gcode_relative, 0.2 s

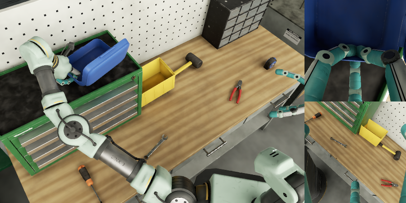R 349 -42 1358, 24 84 -49, 92 -36 -17, 142, tips 0 -82 147, 71 41 147, -71 41 147. L 435 684 1190, 39 -19 -90, 2 -98 21, 0, tips 0 8 145, 6 0 145, -7 -5 146. Camera -209 302 2010, 58 5 -81, 16 -99 5

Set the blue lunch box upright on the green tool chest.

T2 G91 G1 X0.3 Y0.4 Z-3.9 A-0.7 B1.5 C0.0 S28.9
